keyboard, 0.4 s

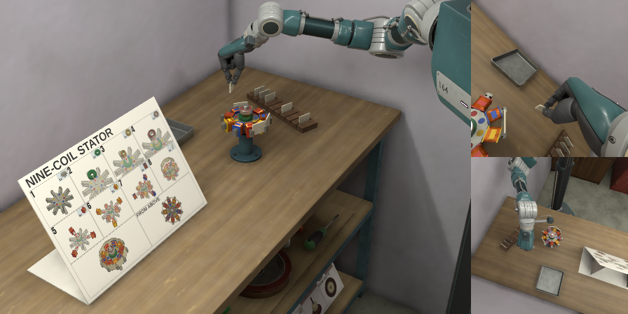R -21 894 1742, -3 100 1, -92 -3 39, 0, tips 15 38 125, 17 51 125, 7 45 64, -10 42 57, -21 41 52. Base. Camera 1858, -1 55 83, 100 1 0

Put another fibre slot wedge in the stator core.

> a16 r4 s87 q13 j1
